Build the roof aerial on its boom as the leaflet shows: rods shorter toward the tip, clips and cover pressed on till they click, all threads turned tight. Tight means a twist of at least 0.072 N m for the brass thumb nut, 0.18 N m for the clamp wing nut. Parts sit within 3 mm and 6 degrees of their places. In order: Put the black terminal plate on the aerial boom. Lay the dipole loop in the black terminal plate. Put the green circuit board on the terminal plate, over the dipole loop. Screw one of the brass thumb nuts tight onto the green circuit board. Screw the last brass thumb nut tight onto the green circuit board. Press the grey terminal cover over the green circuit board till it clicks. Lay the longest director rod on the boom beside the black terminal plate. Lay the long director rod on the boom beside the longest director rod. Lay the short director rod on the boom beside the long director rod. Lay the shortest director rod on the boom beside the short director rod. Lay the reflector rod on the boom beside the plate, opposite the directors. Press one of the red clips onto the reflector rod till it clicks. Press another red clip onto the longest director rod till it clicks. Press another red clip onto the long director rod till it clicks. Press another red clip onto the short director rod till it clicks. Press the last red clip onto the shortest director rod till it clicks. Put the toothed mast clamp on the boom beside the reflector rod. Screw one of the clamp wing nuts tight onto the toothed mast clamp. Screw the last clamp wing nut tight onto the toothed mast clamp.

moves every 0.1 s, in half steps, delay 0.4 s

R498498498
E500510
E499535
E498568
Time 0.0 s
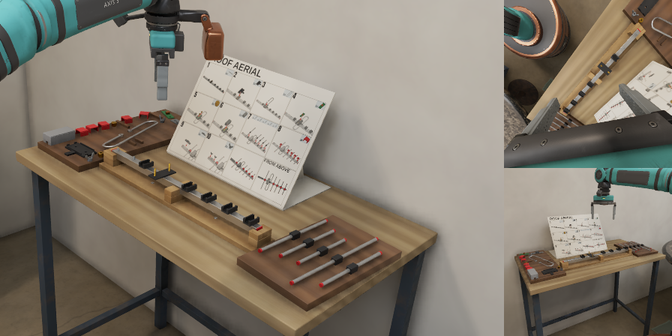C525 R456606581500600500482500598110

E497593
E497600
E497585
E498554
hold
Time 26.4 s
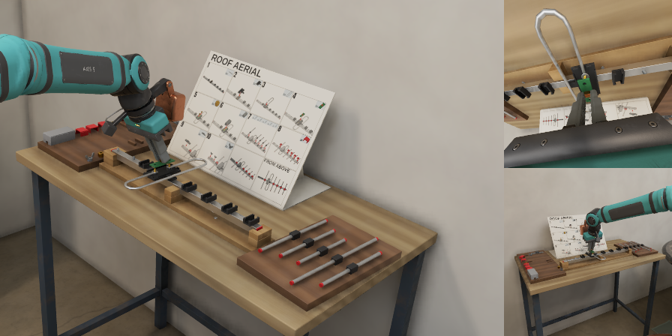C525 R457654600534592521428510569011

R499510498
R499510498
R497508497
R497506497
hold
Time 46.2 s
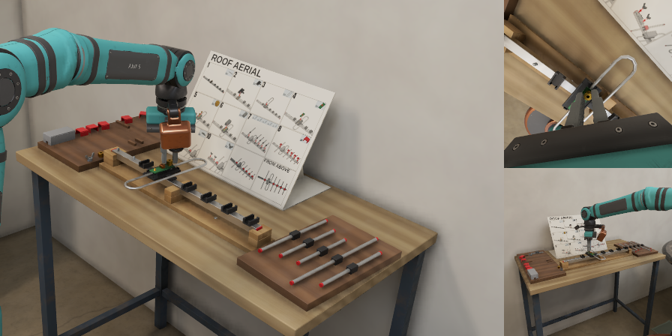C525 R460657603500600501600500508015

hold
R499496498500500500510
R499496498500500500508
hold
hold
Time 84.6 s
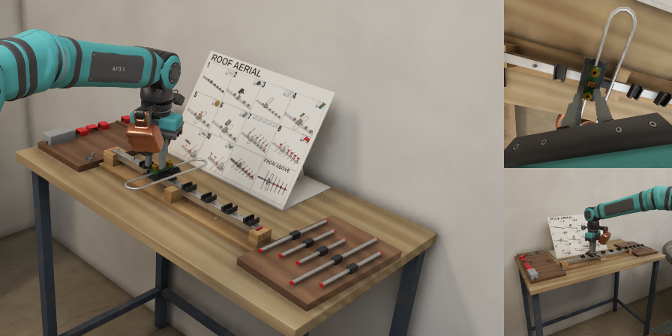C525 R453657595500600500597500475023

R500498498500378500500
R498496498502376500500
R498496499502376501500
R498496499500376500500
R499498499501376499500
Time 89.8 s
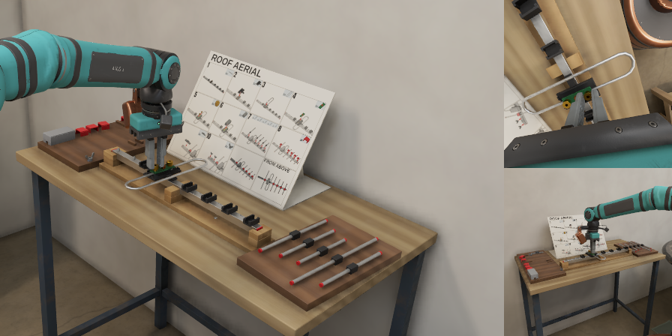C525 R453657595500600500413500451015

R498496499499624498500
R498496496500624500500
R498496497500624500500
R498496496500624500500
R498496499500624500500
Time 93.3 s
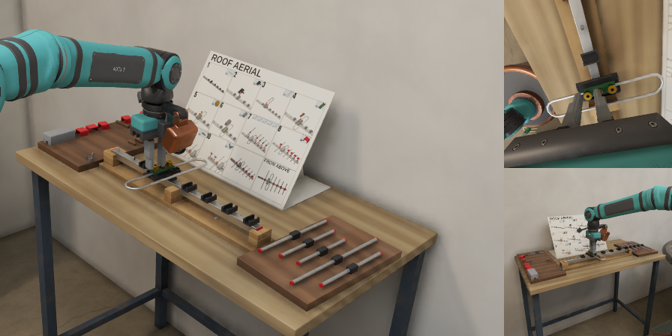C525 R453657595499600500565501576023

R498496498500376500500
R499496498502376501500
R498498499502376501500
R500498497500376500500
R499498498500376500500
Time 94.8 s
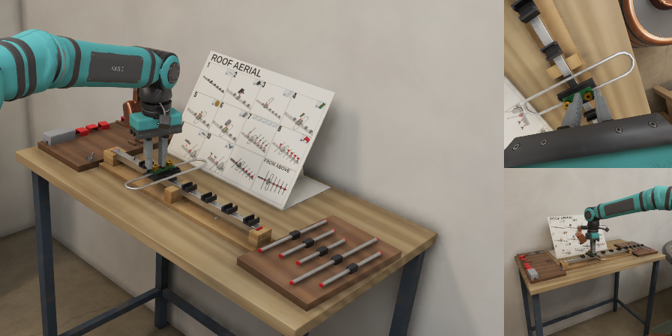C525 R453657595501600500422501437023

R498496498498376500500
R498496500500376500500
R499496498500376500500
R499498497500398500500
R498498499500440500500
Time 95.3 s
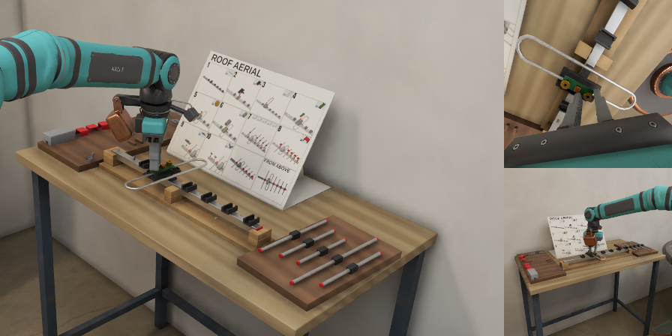C525 R453657595500600501510500400023

hold
hold
R498498497500500500484
hold
hold
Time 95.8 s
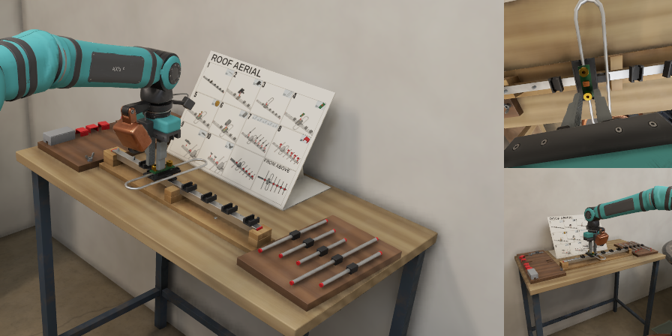C525 R453657595500600500581500441023

hold
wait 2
R499496498500544500500
R499496498500588500500
R500496497500618500500
R500498497500624500500
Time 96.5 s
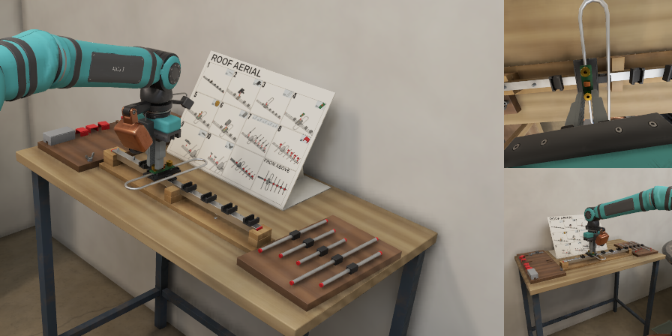C525 R452657595500600500582501442015

R499498497500624500500
R499498497500624500500
R498498498500624500500
R498498498500626500500
R498498499500626500500
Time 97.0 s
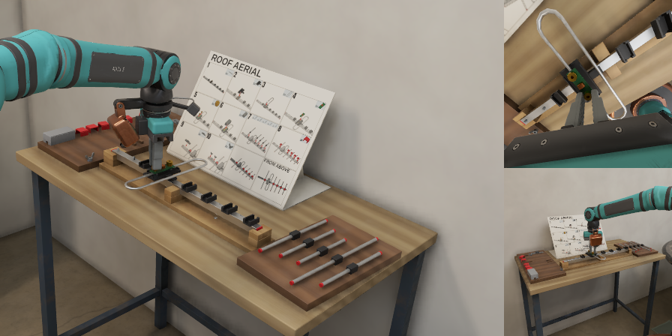C525 R453657595500600500532500405015

R499498498500624500500
R499498498500624500500
R498498499501624498500
R499498497501624498500
R499498497501624498500
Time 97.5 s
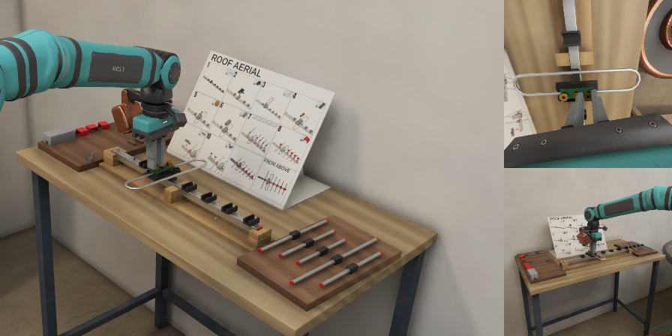C525 R453657595500600500438500422015

R498496498500624500500
R498496498500624500500
R498496499500624500500
R498496496500624500500
R498496497500624500500
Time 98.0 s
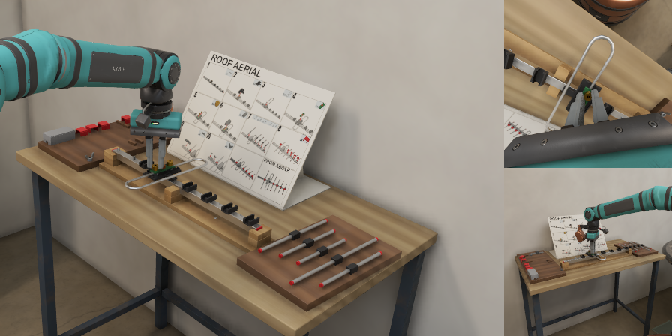C525 R453657595500600500400500508015

R500496497500624500500
R498496499500626500500
R499496497500626500500
R498496498500624498500
R498496498500624498500
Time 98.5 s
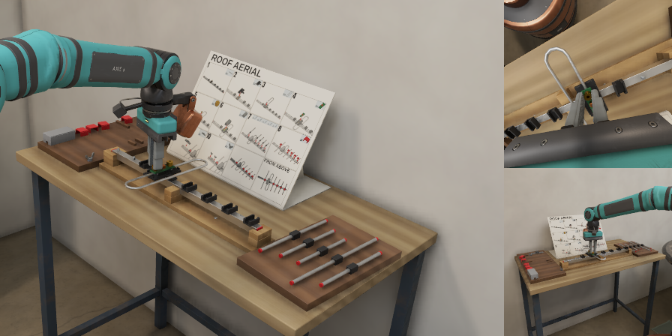C525 R453657595499600500452500588015

R499496498500624500500
R499496498500624500500
R499496498500624500500
R498496499500624500500
R499496497500624500500
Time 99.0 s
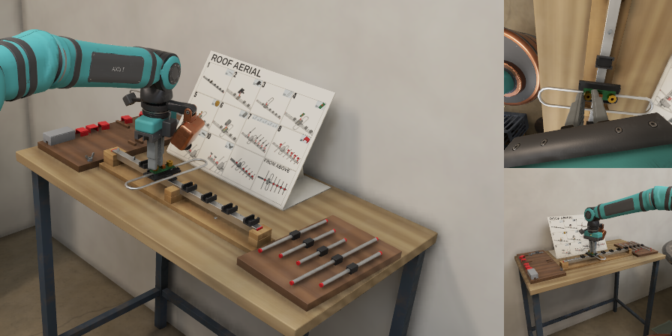C525 R452657595500600500547500588015

R499496498500618500500
R498496498500580500500
R498496498500540502500
hold
hold
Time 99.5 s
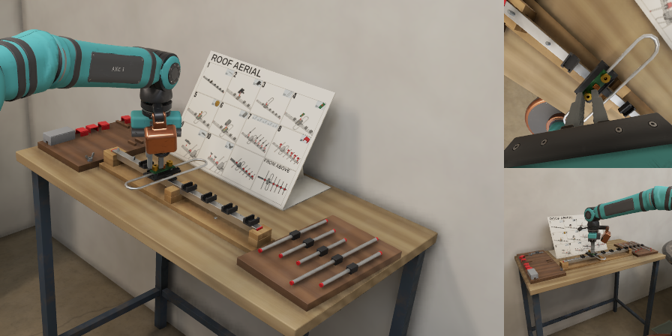C525 R453657595500600500600500510015

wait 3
R497496497
hold
hold
R497496497500500500510
R497494497500500500509
hold
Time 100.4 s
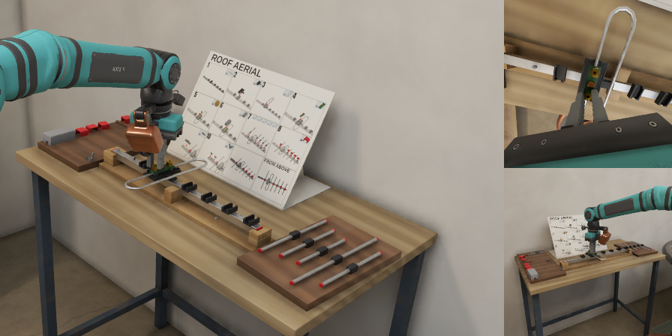C525 R453657595500600500596500474015

hold
R499498498500476500500
R499498498500434500500
R498498499500398500500
R498498498500380500500
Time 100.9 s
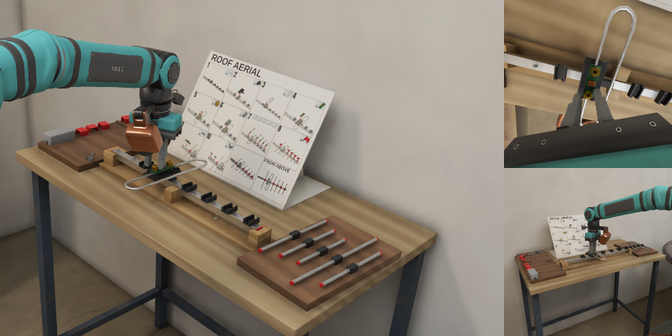C525 R452657595500600500596500474024

R498498498500376500500
R499498498500374500500
R499498497500374500500
R498496499500376500500
R499496498502376499500
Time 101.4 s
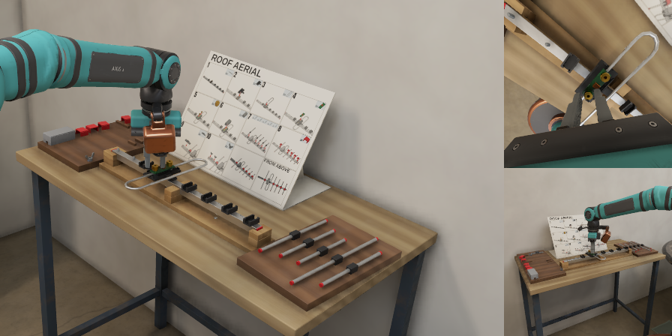C525 R452657595500600500596500526024

R499496498502376499500
R499498496502376499500
R498498496500376500500
R498498498500376500500
R499496498500376500500
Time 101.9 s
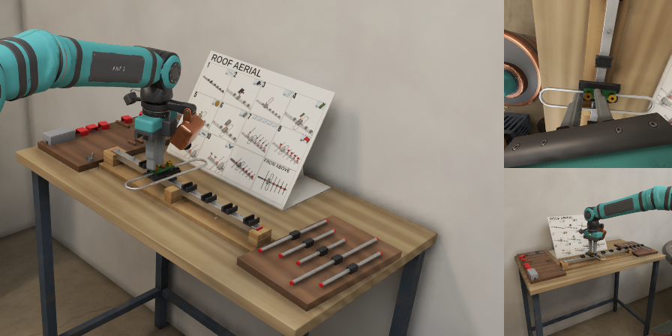C525 R452657595499600499531501595024

R499496497500376500500
R500498497500376500500
R499498498501376502500
R499498498501376502500
R499496498500376500500
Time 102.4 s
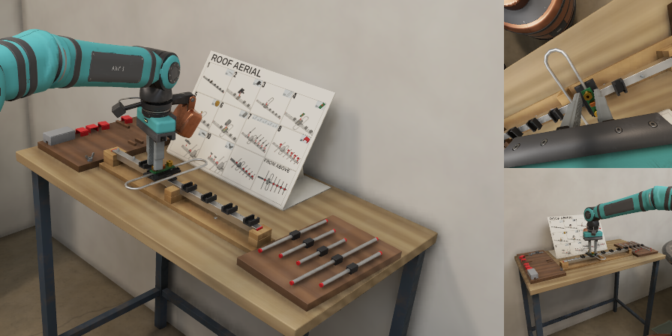C525 R452657595500600499438501578024

R498496498500374500500
R498498498500374500500
R499498498500376500500
R499498497500376500500
R498496499502376501500
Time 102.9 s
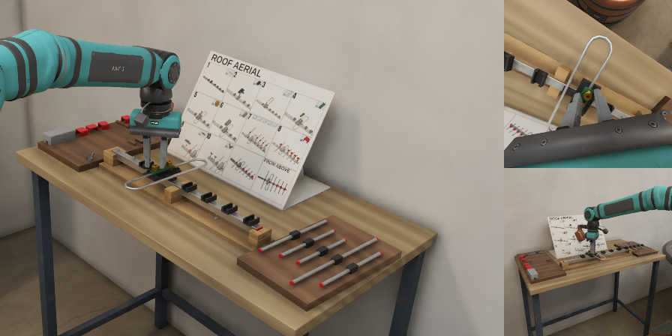C525 R452657595500600499400500491024

R499498498501376502500
R499498498500376500500
R499498498500376500500
R498496498500376500500
R498496498500376500500
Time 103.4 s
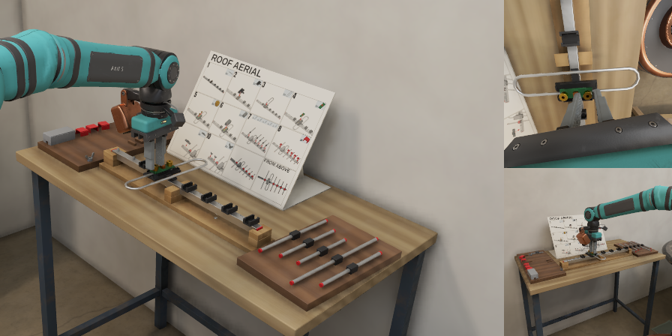C525 R452657595501600500453500412024

R498498499500376500500
R498498499500398500500
R498498499498440499500
hold
hold
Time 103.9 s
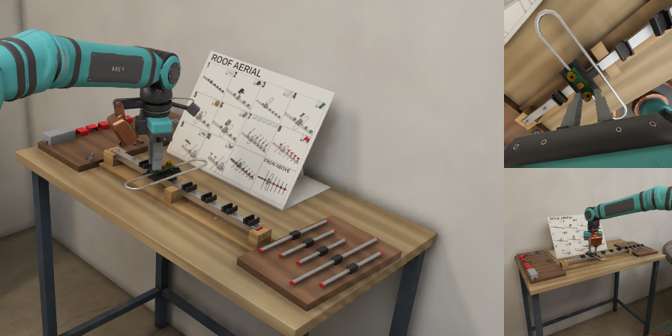C525 R452657595500600501548501412024

R499496498500502500483
hold
hold
R498498497
hold
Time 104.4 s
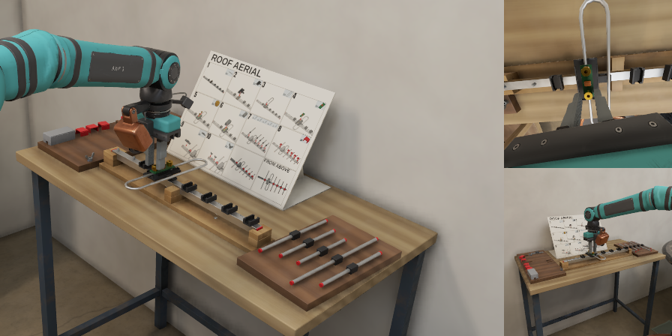C525 R452657595500600500582500443024

hold
R499498498500544500500
R499498498500586500500
R499498498500616500500
R500498497501622498500
R499498497501624498500
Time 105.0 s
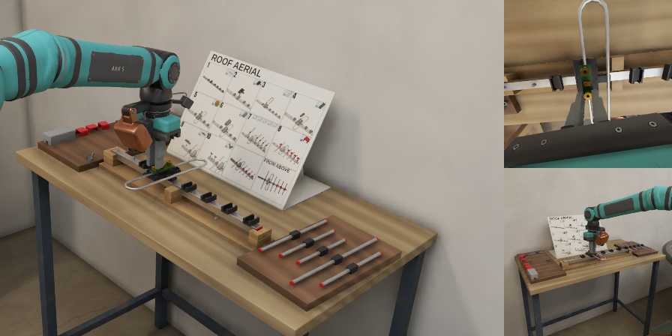C525 R452657595500600500581500441015

R499498497500624500500
R498498498500624500500
R498498498500624500500
R499498496502624499500
R498498496502624499500
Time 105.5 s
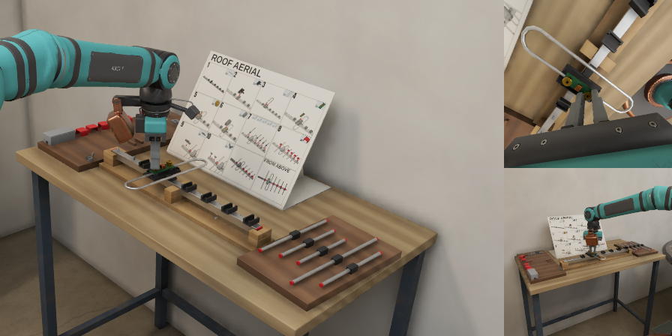C525 R452657595500600500503500400015

R498498497500626500500
R498498499500626500500
R499496497500624500500
R499498497500624500500
R498496498500624500500
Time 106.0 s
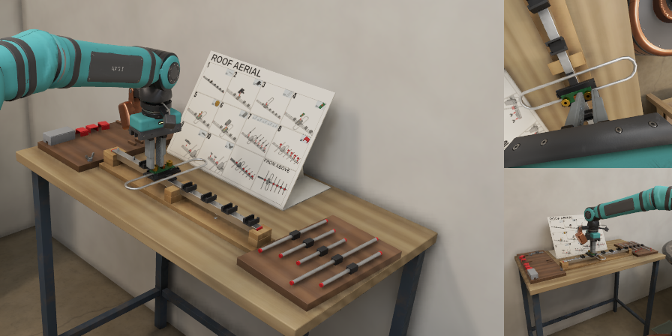C525 R452657595500600500418500442015

R498496498500624498500
R497496497499624498500
R498496496500624500500
R498496497500624500500
R498496499500624500500
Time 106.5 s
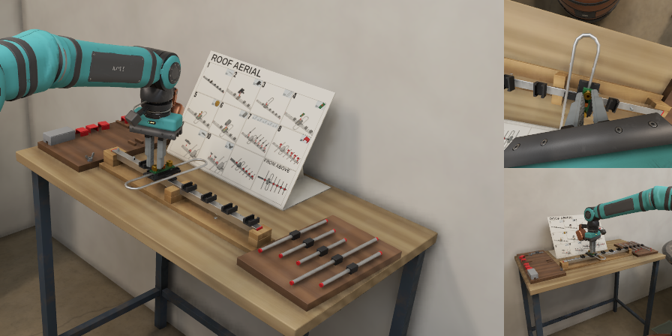C525 R452657595500600500407500536015

R498496499498624499500
R499496497498624499500
R498496498500624500500
R498496498500624500500
R497496497500624500500
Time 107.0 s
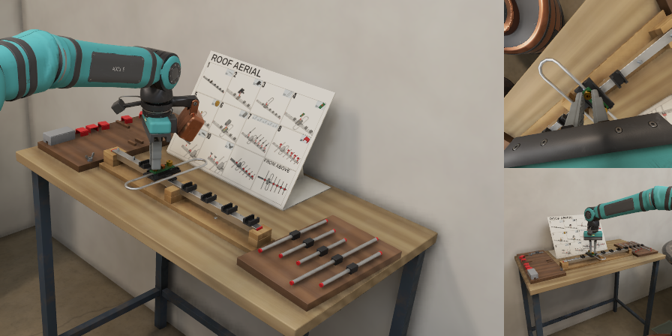C525 R452657595499600500479500598015

R498496496500624500500
R497496497500624500500
R498496499499624502500
R499496497499624502500
R499496497499618502500
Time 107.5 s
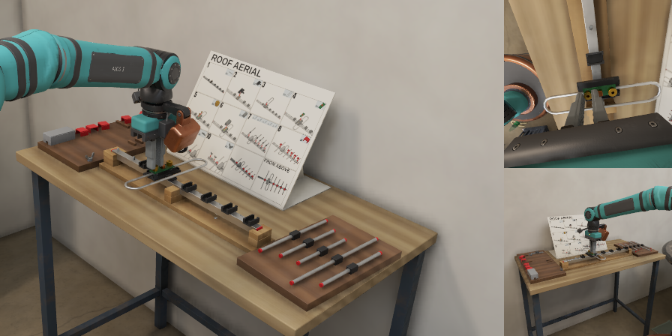C525 R452657595500600500570500572015

R498496498500582500500
hold
hold
hold
hold
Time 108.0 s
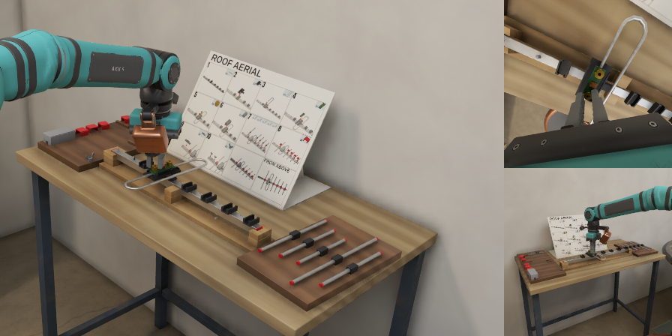C525 R452657595500600501599500484015

R497496497500500500510
R497496497500500500508
hold
hold
R500498498500478500500
R500498498500440500500
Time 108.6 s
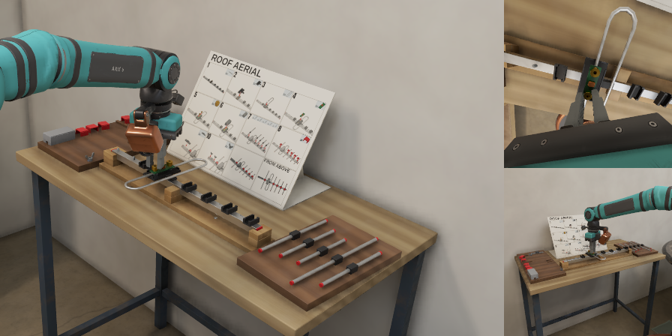C525 R452657595500600500597500475025

R500498498500406500500
R498498498500388500500
R498496498500384500500
R499496498500384500500
R499496497500384500500
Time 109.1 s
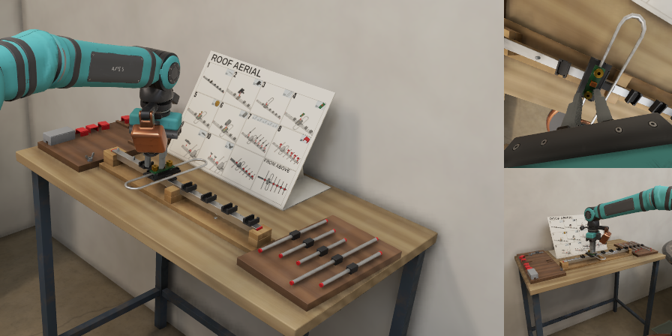C525 R452657595500600500600500497023

R498498499500384500500
R499498499500384500500
R499498498502384499500
R498498496502384499500
R497496497502384500500
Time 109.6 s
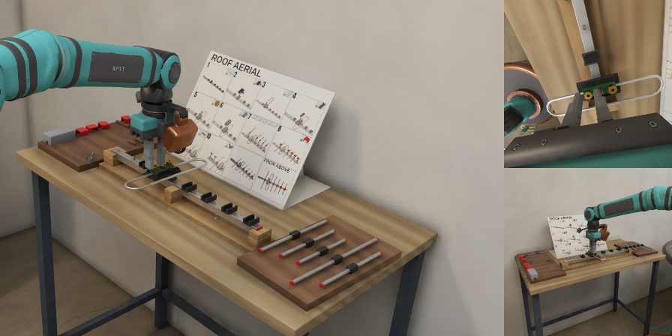C525 R452657595499600500563501577023

R498496498500384500500
R500496498500384500500
R501498498500384500500
R499498497500384500500
R497500497500398500500
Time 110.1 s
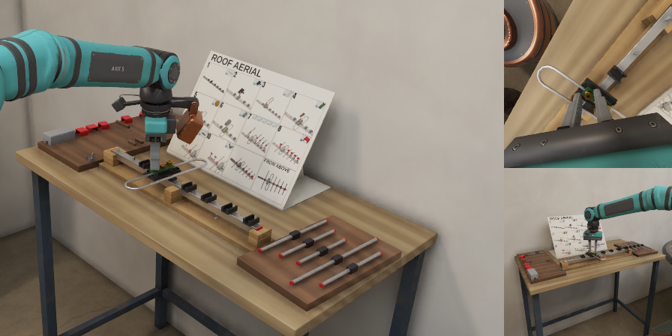C525 R452657595500600500476500597023

R499504498500422500500
R499506498501444502500
R499504498501454502500
R499500498500464500500
hold
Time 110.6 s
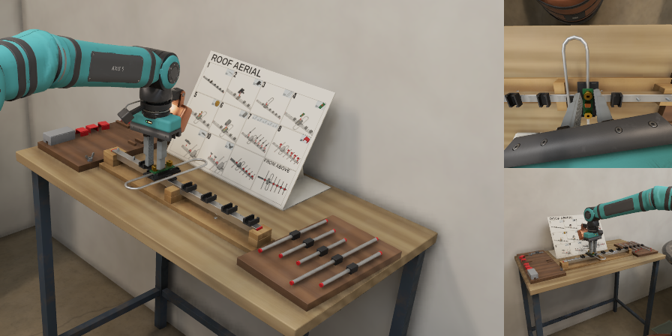C525 R452657595500600499410501544023

hold
hold
R498498498502500500484
hold
hold
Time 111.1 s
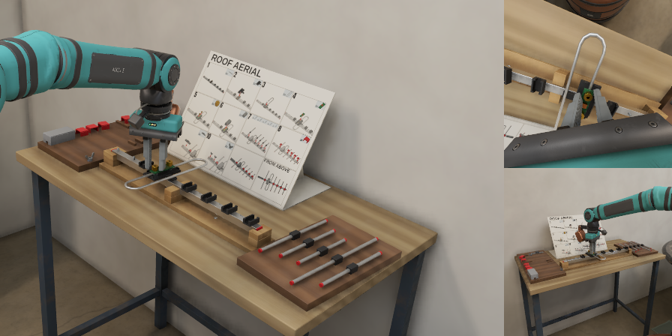C525 R452658595500600499401500516023

hold
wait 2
R497496496500544500500
R497496496500586500500
R499496496500616500500
R498496496500620500500
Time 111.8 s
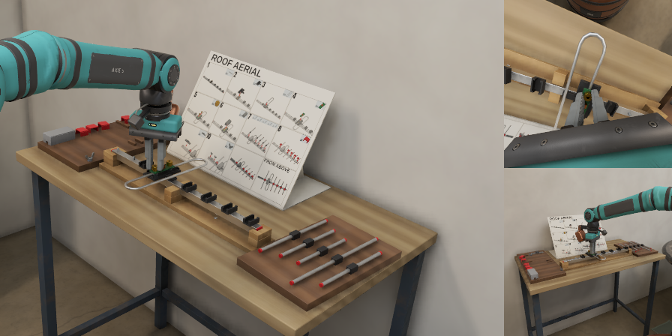C525 R452658595500600500401500516015

R498496497500622500500
R497496497500616500500
R497496498500580500500
hold
hold
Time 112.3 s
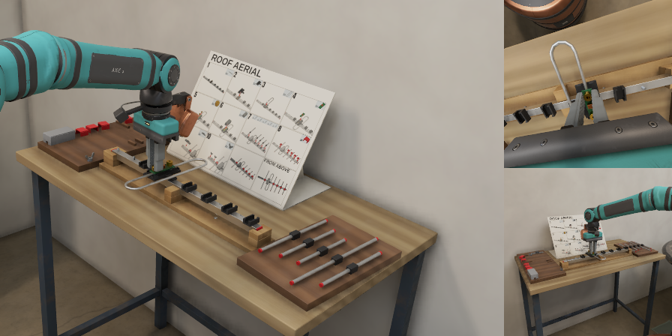C525 R452659595500600500436500577015

hold
R499496498
R499496498500500502510
R499496498500500502508
hold
hold
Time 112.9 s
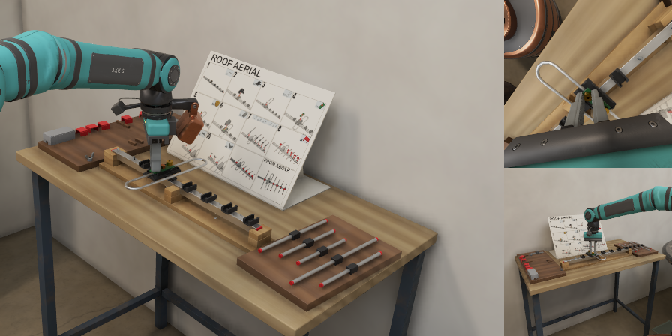C525 R452659595500600500476500597015

R499498498500492498500
R499498498500456498500
R499498498500416500500
R499496497500388500500
R498496499500380500500
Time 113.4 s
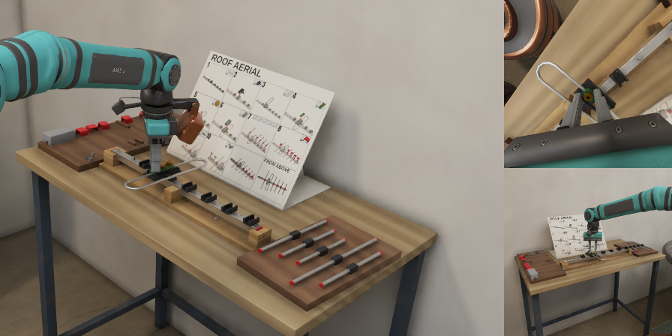C525 R452658595499600500476500597023

R498496499500378500500
R499498498500386500500
R499498498500422500500
R499498496500462500500
hold
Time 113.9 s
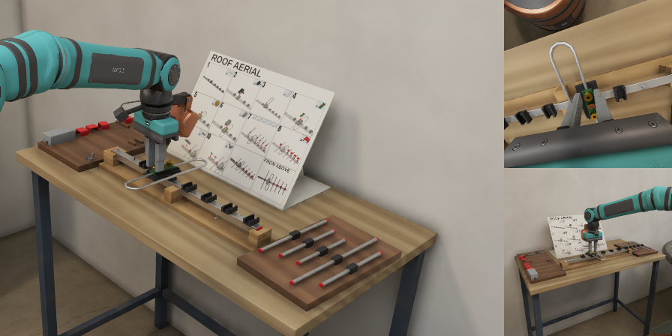C525 R452658595500600500424500565023

R500498498500500500484
hold
hold
hold
hold
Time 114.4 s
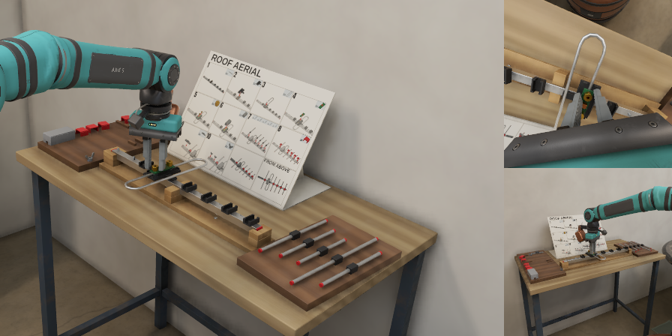C525 R452658595500600499401501516023

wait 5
R500498498502532500500
R500498498502564500500
R500498498500586500500
R499498498500584500500
R499498498500558500500
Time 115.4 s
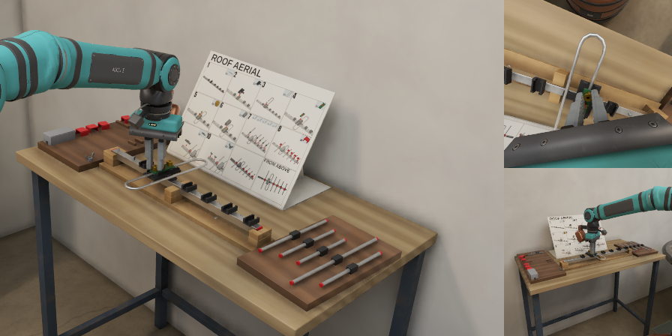C525 R453658595500600499402500518015

R498498497500528500500
hold
R497498497500502500500
hold
hold
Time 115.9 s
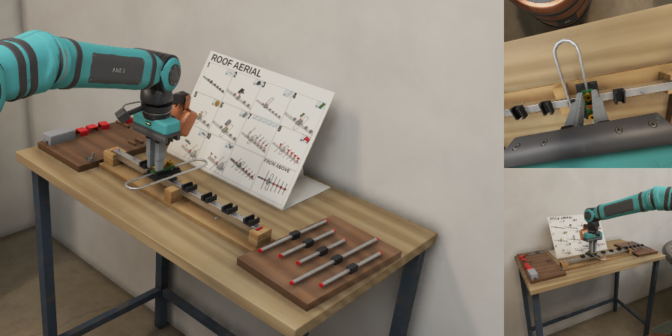C525 R453658595500600499425500566015

R499498499500532500500
R499498499500564500500
R499498499500588500500
R500498497500586500500
R499498497500560500500
R499498497
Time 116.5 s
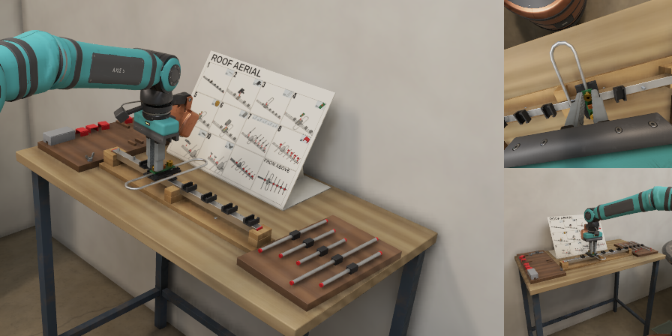C525 R453658595500600500434500575015

hold
hold
hold
R499498498500502498510
R499498498500502498508
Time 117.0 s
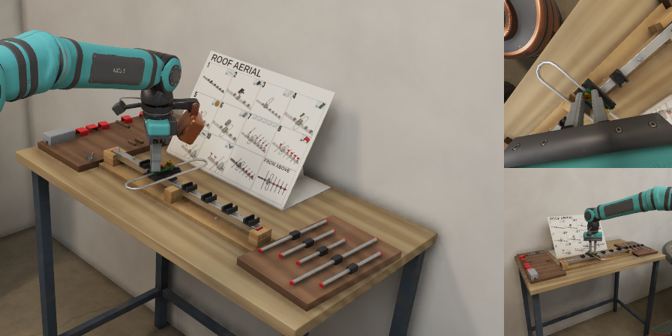C525 R453658595499600500475500597015

hold
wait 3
R496476499
R491458504500498500500
R462460528500494500500
R433478553500490500503
